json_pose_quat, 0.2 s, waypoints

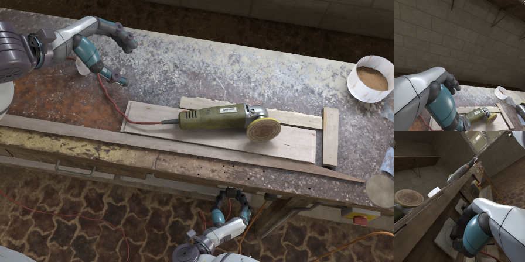R 545 -314 682, 96 6 -29, 7 -100 4, 29, tips 21 32 152, 29 82 155, 6 82 154. L 656 -4 1171, 2 -75 -66, -99 -10 9, 78, tips 21 -9 153, 30 -107 154, 6 -107 155. Camera 197 -204 1839, 43 3 -90, 16 -99 5
{"right": {"position": [0.545, -0.314, 0.682], "rotation": [0.005, -0.802, -0.041, -0.595], "gripper": 0.029, "thumb": [0.021, 0.032, 0.152], "index": [0.029, 0.082, 0.155], "middle": [0.006, 0.082, 0.154]}, "left": {"position": [0.656, -0.004, 1.171], "rotation": [0.305, 0.688, -0.598, 0.276], "gripper": 0.078, "thumb": [0.021, -0.009, 0.153], "index": [0.030, -0.107, 0.154], "middle": [0.006, -0.107, 0.155]}}

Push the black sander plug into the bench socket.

{"right": {"position": [0.551, -0.313, 0.683], "rotation": [0.007, -0.801, -0.041, -0.598], "gripper": 0.014, "thumb": [0.026, 0.077, 0.134], "index": [0.029, 0.050, 0.142], "middle": [0.006, 0.067, 0.148]}, "left": {"position": [0.657, -0.003, 1.171], "gripper": 0.079}}
